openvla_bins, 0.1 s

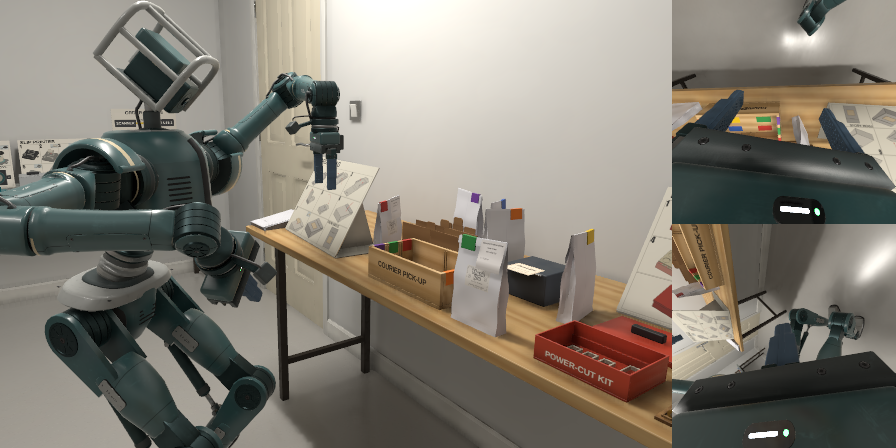R -142 121 855, 24 54 81, -24 84 -49, 0. L -27 -105 1224, 1 97 22, -29 -21 93, 106. Base. Camera 435, 0 -97 -22

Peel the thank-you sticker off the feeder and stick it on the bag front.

128 128 128 128 128 128 0 128 128 128 128 128 128 246 148 114 131
